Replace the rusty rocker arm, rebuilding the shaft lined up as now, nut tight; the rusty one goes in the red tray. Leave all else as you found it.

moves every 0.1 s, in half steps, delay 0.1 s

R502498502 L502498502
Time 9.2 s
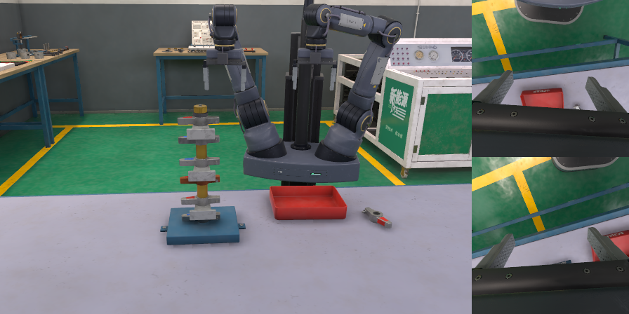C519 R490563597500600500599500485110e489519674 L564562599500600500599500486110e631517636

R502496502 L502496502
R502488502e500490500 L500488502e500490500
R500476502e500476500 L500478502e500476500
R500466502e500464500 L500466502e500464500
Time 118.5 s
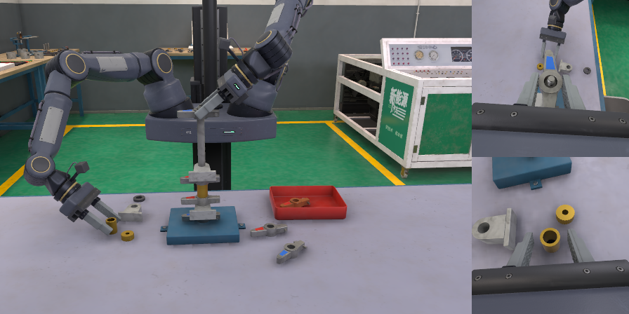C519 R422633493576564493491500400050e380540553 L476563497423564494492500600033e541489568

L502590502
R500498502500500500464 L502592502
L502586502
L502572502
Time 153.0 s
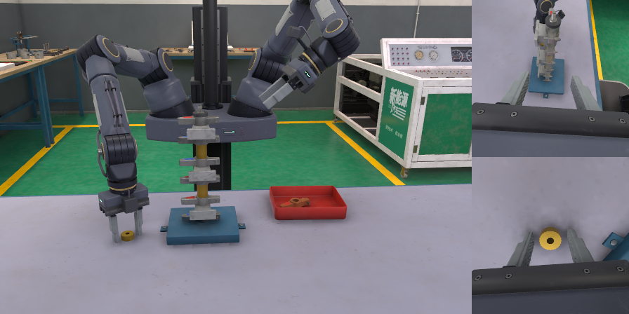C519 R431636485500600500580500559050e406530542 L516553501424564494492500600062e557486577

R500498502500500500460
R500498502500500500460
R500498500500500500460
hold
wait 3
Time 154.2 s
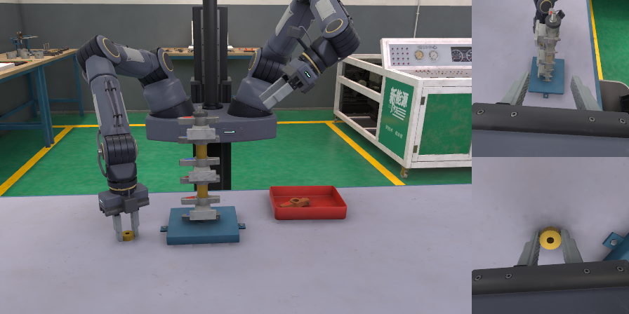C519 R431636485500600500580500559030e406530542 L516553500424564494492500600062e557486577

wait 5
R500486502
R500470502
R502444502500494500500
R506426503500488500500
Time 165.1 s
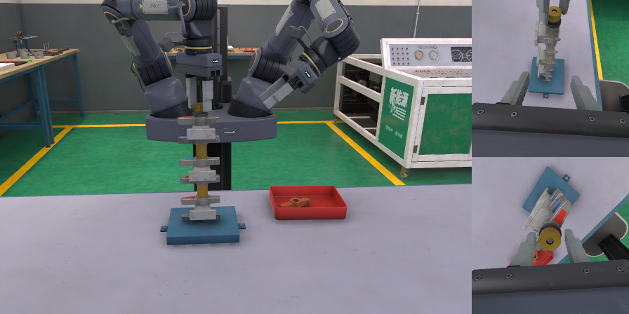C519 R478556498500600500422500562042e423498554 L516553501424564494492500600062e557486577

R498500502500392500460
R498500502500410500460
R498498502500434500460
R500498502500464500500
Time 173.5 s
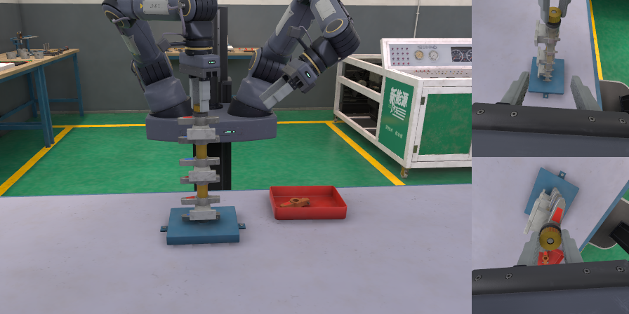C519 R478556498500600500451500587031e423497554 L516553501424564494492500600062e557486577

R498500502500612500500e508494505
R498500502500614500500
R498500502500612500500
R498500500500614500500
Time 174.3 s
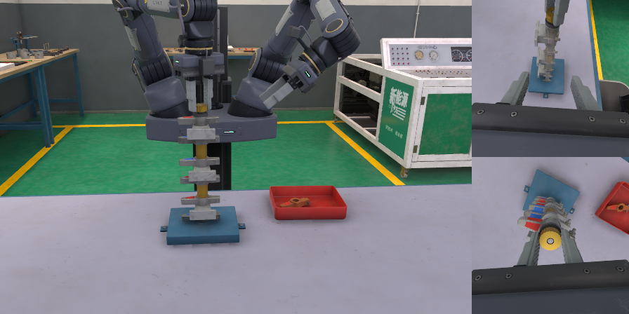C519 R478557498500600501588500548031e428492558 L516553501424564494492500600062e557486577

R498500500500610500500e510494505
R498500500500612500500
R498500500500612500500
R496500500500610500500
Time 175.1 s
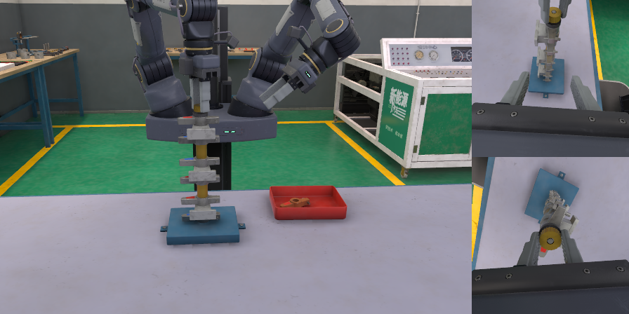C519 R478557498501600501548500412031e434488562 L516553501424564494492500600062e557486577

R496500500500614502500e517498507
R496500500500614502500
R496500500500610500500
R496500500500590500500
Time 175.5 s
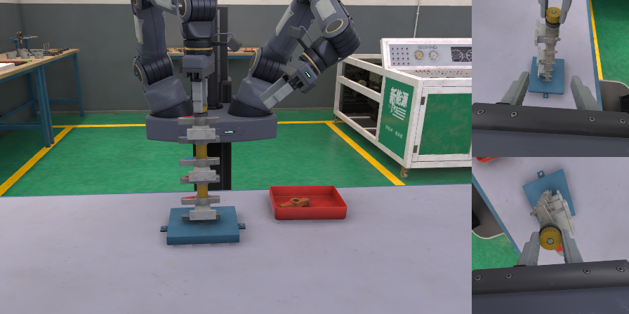C519 R478557498500600500471500404031e438486564 L516553501424564494492500600062e557486577

R496500502500562502511
R496500502500514502500
R496500502500468500500
R496500502500428500500
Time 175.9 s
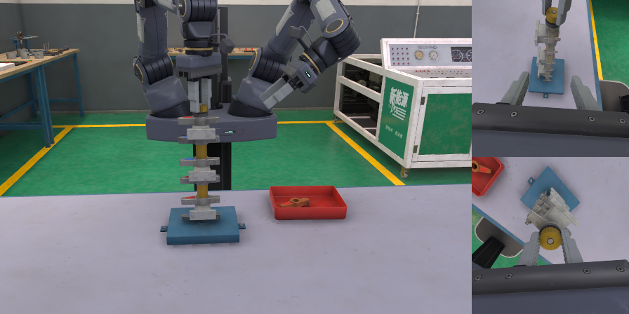C519 R478557498500600500444500417033e440485566 L516553500424564494492500600062e557486577

R498498502500402500500
R500498502500388500500
R498498502500388500500
R498498502500390500500e479512484
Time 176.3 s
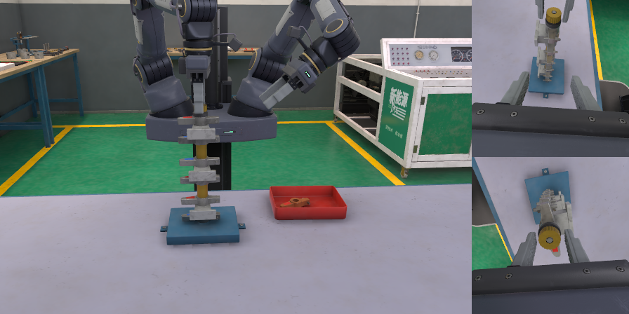C519 R478557497500600500509500400042e437486564 L516553500424564494492500600062e557486577

R498498502500390500500
R498498502500390500500
R500498504500390500500
R498500502500388500500
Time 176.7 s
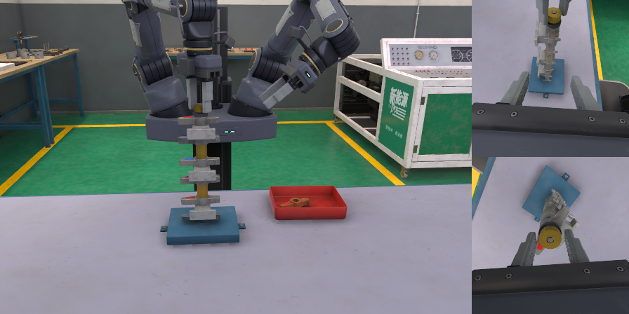C519 R478557497500600500577500436042e433488561 L516553500424564494492500600062e557486577

R498500502500388500500
R498500502500388500500
R500498504500388500500e483518485
R498498502500388500500
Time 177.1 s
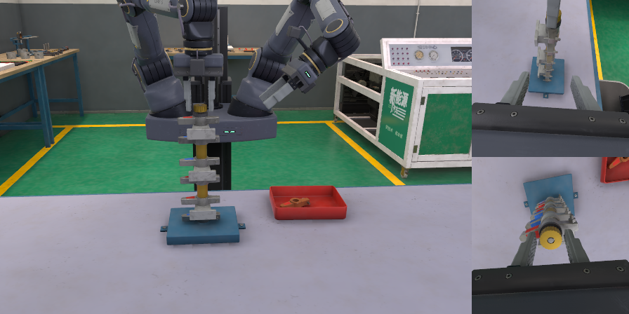C519 R478557498500600500599500510042e430490560 L516553501424564494492500600062e557486577

R498498502500390500500
R500498502500388500500
R500500502500388500500
R498500502500390500500
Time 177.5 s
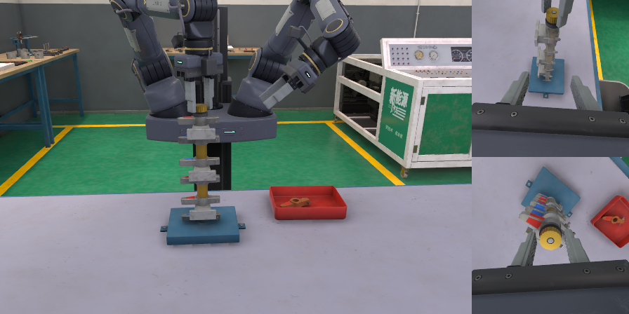C519 R478557498500600500563500578042e427493557 L516553501424564494492500600062e557486577

R498498502500390500500
R498498502500388500500
R498498502500390500500e487520485
R498500502500388498500
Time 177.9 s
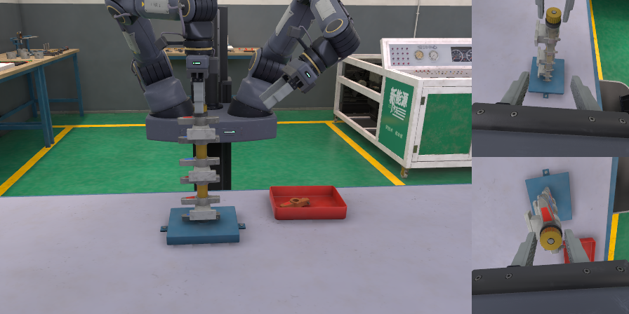C519 R478557498500600500480499598042e424496555 L516553501424564494492500600062e557486577

R498500502500388498500
R500498502500388500500
R500498502498386500500
R498500502498388500500
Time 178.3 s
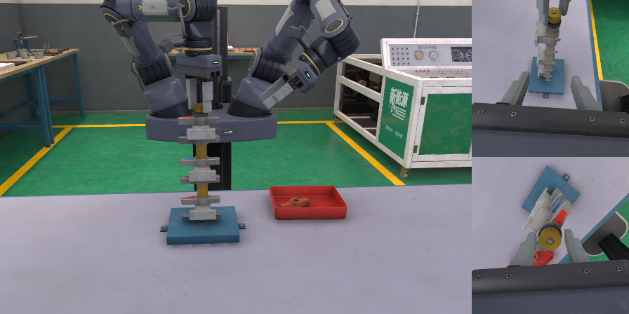C519 R478557498500600501422499562042e422498553 L516553501424564494492500600062e557486577

R498500502500392500460
R498498502500410500460e495520488
R500498502500434500460
R498498502500466500500
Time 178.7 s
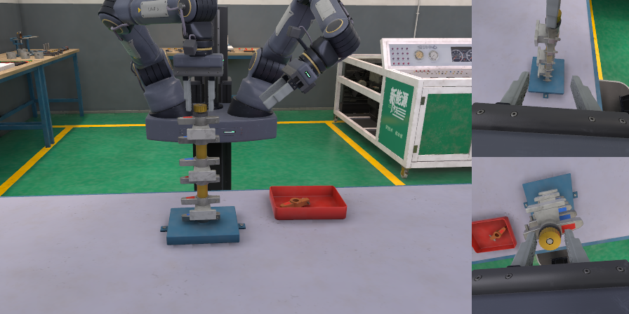C519 R478557497500600500400500498042e421501551 L516553500424564494492500600062e557486577

R498498502500486500500
R496498502500498500469
hold
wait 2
R498498502500522500500
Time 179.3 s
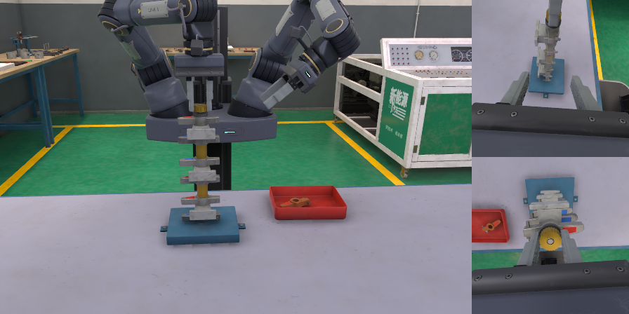C519 R478557497500600500401500487030e421502551 L516553501424564494492500600062e557486577

R498498502500548500500
R498498502500578500500
R498498502500598500500
R498498502500610500500
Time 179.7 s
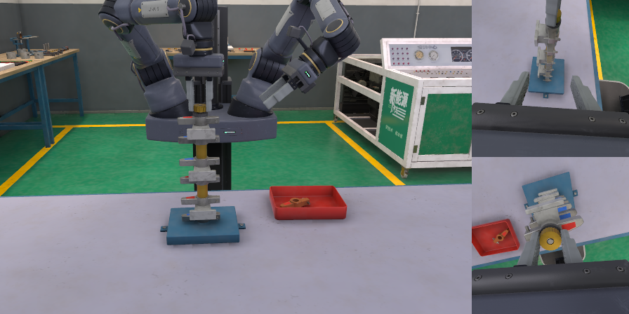C519 R478557497500600501404500526030e422500552 L516553501424564494492500600062e557486577

R498498502500612500500e506490505
R498498502500612500500
R498498502500612500500
R498498502500612500500
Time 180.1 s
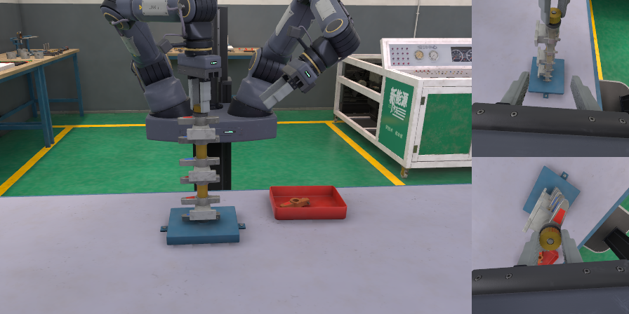C519 R478557498500600500442500582030e423498553 L516553500424564494492500600062e557486577

R498498502500612500500
R498498502500614500500
R498498502500612500500e512494505
R498498500500612500500
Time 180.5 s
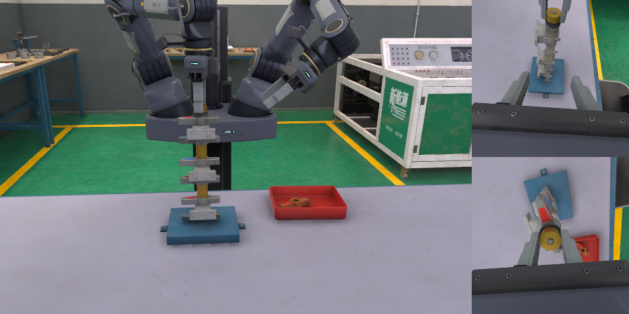C519 R478557498500600500517500598030e425494556 L516553501424564494492500600062e557486577

R498498500500610500500
R498498500500612500500
R498498500500612500500
R498498500500612500500
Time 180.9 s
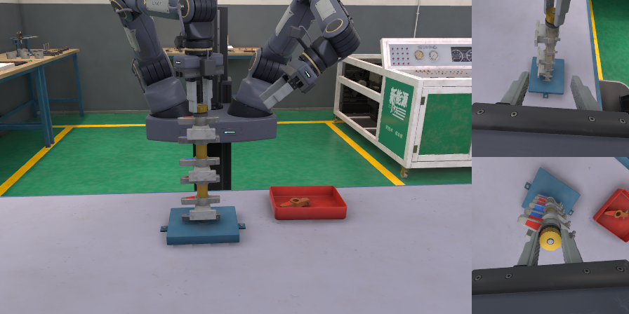C519 R478557498500600500582500557030e427492558 L516553501424564494492500600062e557486577

R498498500500612500500
R498498500500612500500
R498498500500610500500e512494505
R496498500500614500500
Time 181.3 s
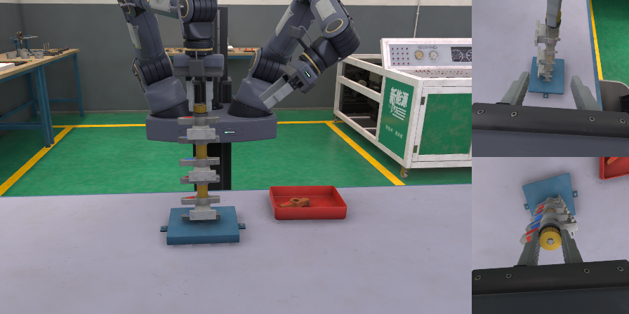C519 R478557498500600501598500482030e431490560 L516553501424564494492500600062e557486577

R496498500500612500500
R496498500500612500500
R496498500500614502500
R496498500500610502500
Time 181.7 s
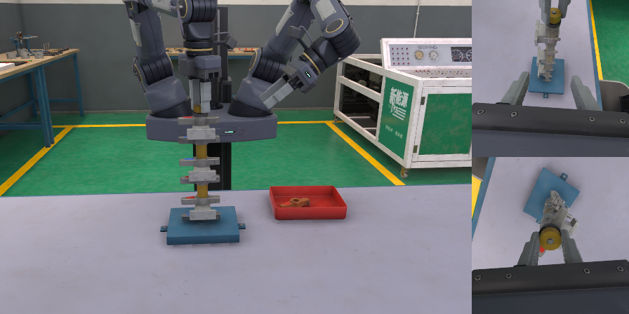C519 R478557498501600501555500417030e434488562 L516553501424564494492500600062e557486577

R496498500500610502500
R496498500500614500500
R496498500500608500500e514498505
R496498500500588500500
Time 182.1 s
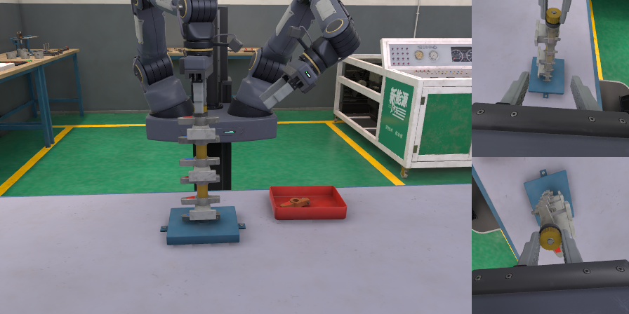C519 R478557498500600500479501402030e438486564 L516553501424564494492500600062e557486577

R496498502500564500512
R496498502500514500500
R496498502500468500500
R496498502500426500500
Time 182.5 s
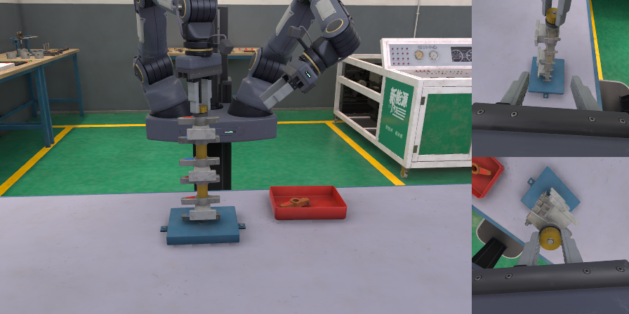C519 R478557498500600500441500420030e440486565 L516553500424564494492500600062e557486577

R498498502500402500500
R498500502500390500500
R498500502500388500500
R500500502500388500500
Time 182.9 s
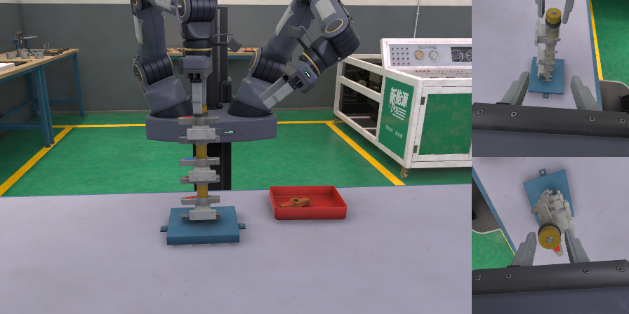C519 R478557497500600500498500400042e437487564 L516553500424564494492500600062e557486577

R500498502500388500500e479514486
R498498502500390500500
R498498502500388500500
R498498502500390500500
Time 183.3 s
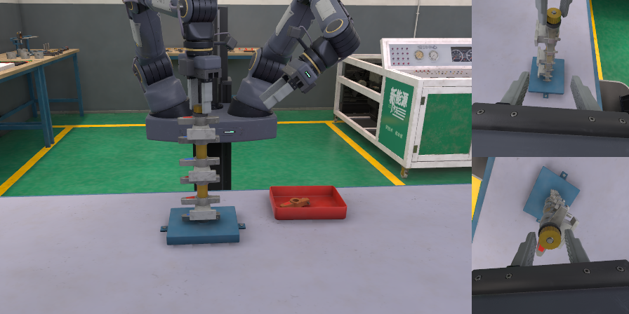C519 R478557497500600500571501429042e433489561 L516553501424564494492500600062e557486577

R498498502500388498500
R498500502500390500500
R500500504500388500500
R500500504500388500500
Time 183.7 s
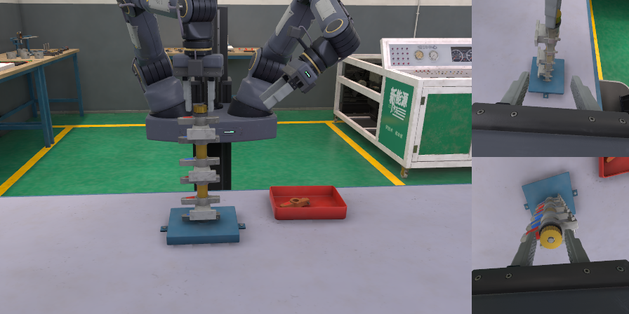C519 R478557497500600500600500500042e430490559 L516553501424564494492500600062e557486577

R498498502500386500500e483518485
R498498502500388500500
R498498502500390500500
R498498502500388500500
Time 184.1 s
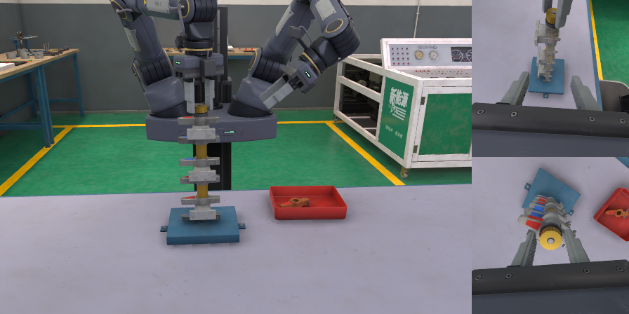C519 R478557498500600501571500570042e427493557 L516553500424564494492500600062e557486577

R498500502500388498500
R498500502500388498500
R498500502498388500500e489518487
R500498502498388500500
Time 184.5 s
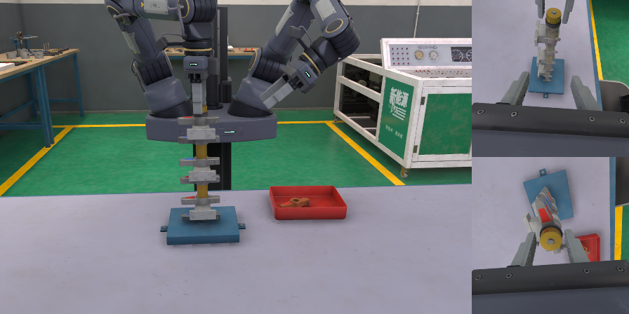C519 R478557498500600501489499599042e424496555 L516553500424564494492500600062e557486577

R500498502500388500500
R498498502500388500500
R498500502500388500500
R498498502498388500500e491520487
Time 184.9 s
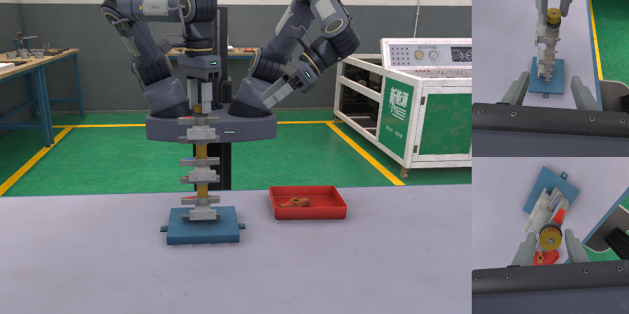C519 R478557498500600501428500570042e422499553 L516553500424564494492500600062e557486577

R500498502498392500460
R498498502500410500460
R498500502500434500460
R498500502500464500460
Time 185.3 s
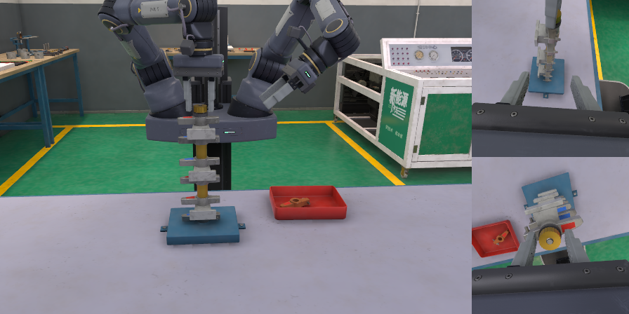C519 R478557498500600500400500498033e421502551 L516553501424564494492500600062e557486577

R496500502500488500500
hold
hold
hold
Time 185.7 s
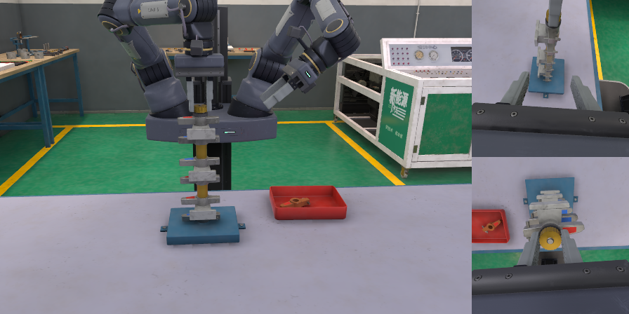C519 R478557498500600500401500488030e420502551 L516553501424564494492500600062e557486577

hold
R498500502500522500500
R498500502500548500500
R498500502500576500500
R498500502500598500500
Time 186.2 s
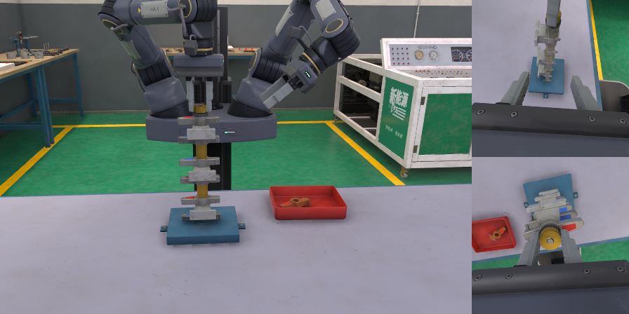C519 R478557498500600500400500509030e421501551 L516553501424564494492500600062e557486577

R498500502500608500500e506492505
R498500502500608500500
R498500502500612500500
R498500502500612500500
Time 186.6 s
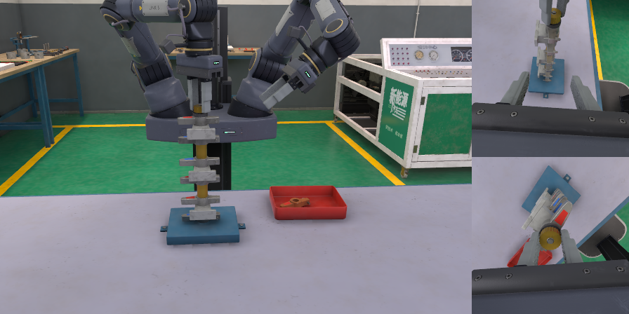C519 R478557498500600500434500575030e422499553 L516553501424564494492500600062e557486577

R498500502500608500500
R498500502500610500500
R498500502500612500500
R498500502500612500500e508494503
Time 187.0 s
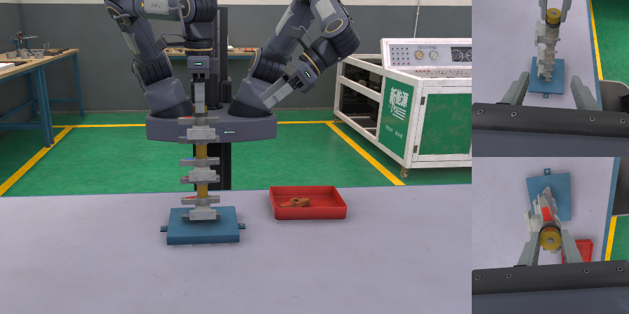C519 R478557498500600500506500600030e424496555 L516553501424564494492500600062e557486577

R498500500500608500500
R498500500500608500500
R498500500500612500500
R498500500500612500500
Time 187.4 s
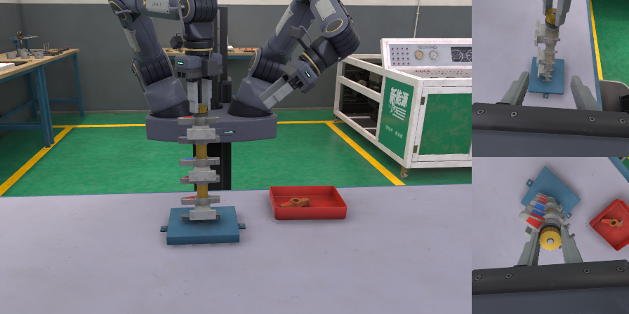C519 R478557498500600500574500567030e427493557 L516553501424564494492500600062e557486577

R498500500500610500500
R498500500500610500500
R498500500500608500500
R498500500500610500500
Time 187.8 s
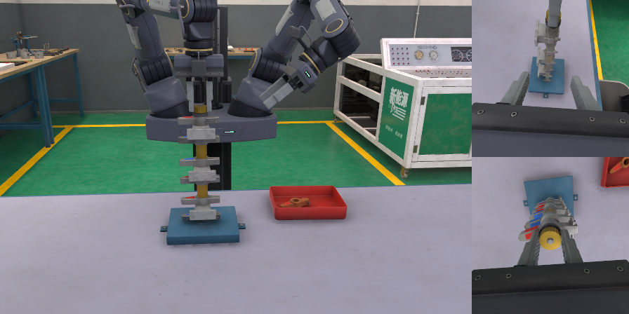C519 R478557498500600500600500496030e430491559 L516553501424564494492500600062e557486577

R498500500500610500500e512496505
R496500500500610500500
R496500500498612500500
R496500500498614500500
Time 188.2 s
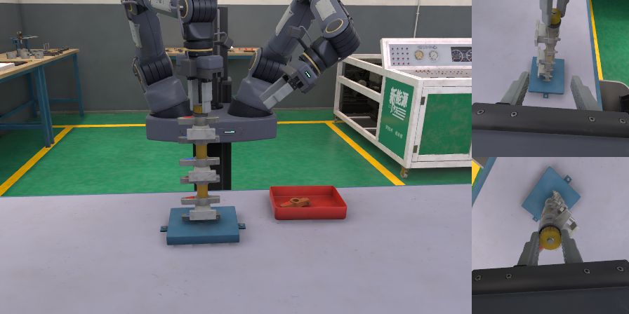C519 R478557498500600501569500428030e433489561 L516553500424564494492500600062e557486577

R496500500500614500500
R500500502500610500500
R500500502500594500500
R502498502500578500500
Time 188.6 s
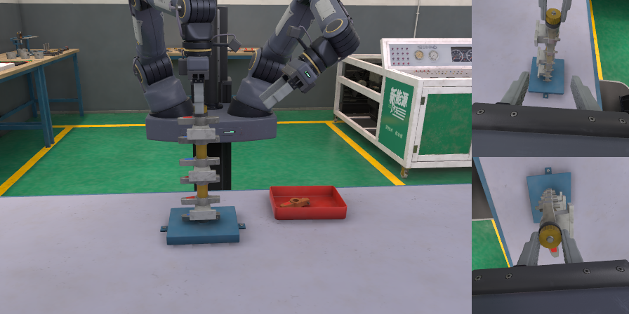C519 R477557498500600500500500400031e436487563 L516553501424564494492500600062e557486577

R500498500500572500500
R500498500500568500500
R498498500500564500500e506500501
R496498500500556500500
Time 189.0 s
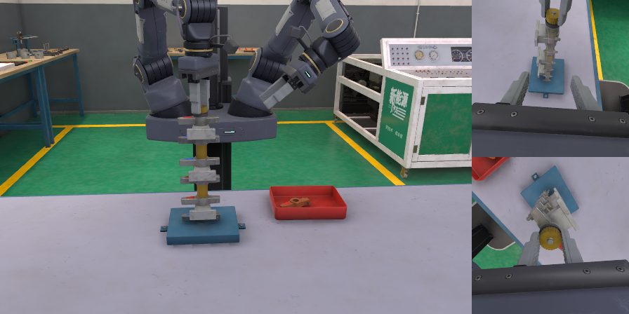C519 R478557498500600501454501411031e440486565 L516553501424564494492500600062e557486577

R496498500498538500500
R498498500498516500500
hold
hold
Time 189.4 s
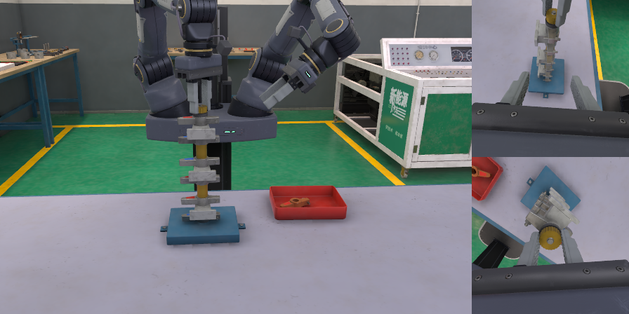C519 R478557498500600500436500423031e440486565 L516553501424564494492500600062e557486577

R498498500500500500519
hold
hold
hold
hold
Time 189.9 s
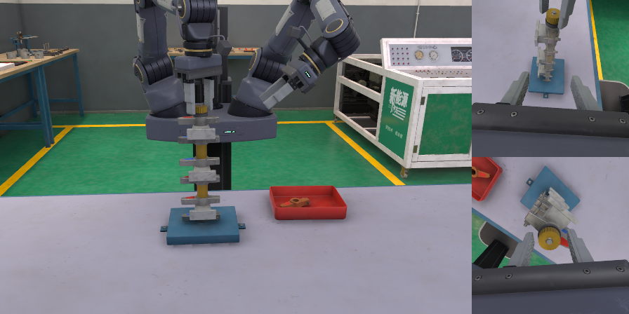C519 R478557497500600501436500423050e440486565 L516553500424564494492500600062e557486577

hold
R498496504
R498486502
R498472502
R496454502
R488442501500496500500
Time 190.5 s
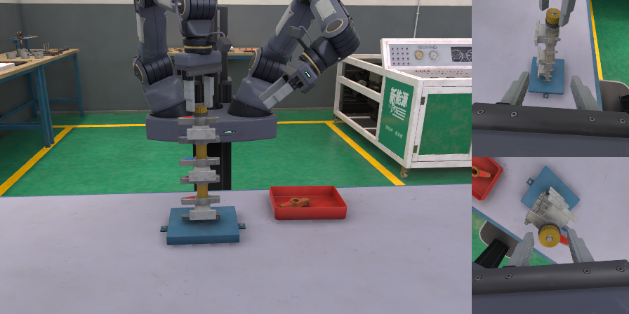C519 R478555497500600501436500423050e440485566 L516553500424564494492500600062e557486577

R470448499500488500500
R448466498500480500500
R425478496500472500500
R413482495500466500500
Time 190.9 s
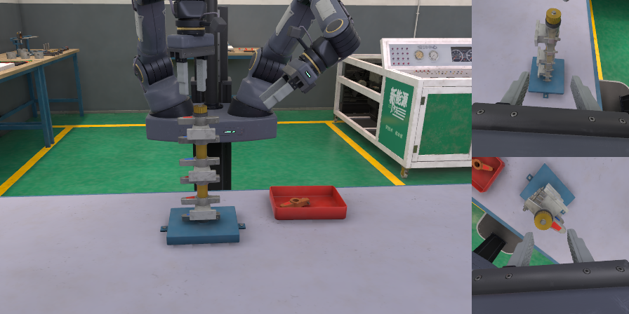C519 R472545497500600500442500419050e437483567 L516553501424564494492500600062e557486577

R411482493500466500500
R421484495500468500500
R442488497500476500500
R464494499500486500500
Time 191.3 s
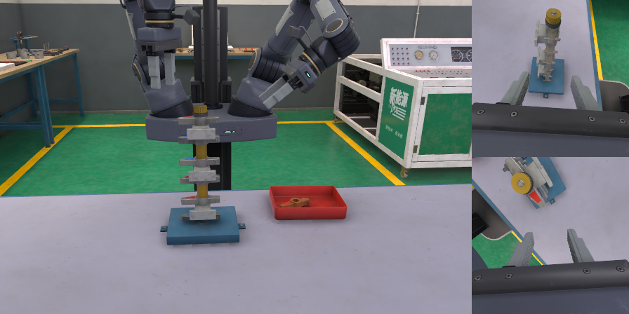C519 R455542495500600501463501407050e427481569 L516553501424564494492500600062e557486577

R484496501500494500500
hold
hold
hold
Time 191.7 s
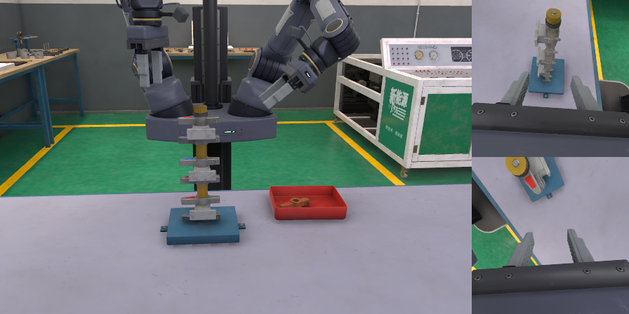C519 R450541495500600501469501405050e425481569 L516553500424564494492500600062e557486577

hold
hold
hold
hold
